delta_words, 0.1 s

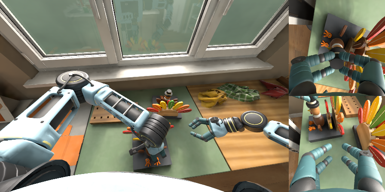R 254 497 173, -72 68 9, 11 -2 99, 23, tips 19 -20 131, 19 20 131, -19 20 131, -19 -20 131. L 34 485 96, 3 100 1, -45 0 89, 7, tips 19 11 109, 19 -12 109, -19 -13 109, -19 12 109. Base. Camera 631, 0 78 63, 100 0 0

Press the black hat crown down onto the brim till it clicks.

R right 0 close 1t500500500i500501499m500500500r500500500 L up 1 open 17t500511502i500490503m500491503r500510503 B500500500
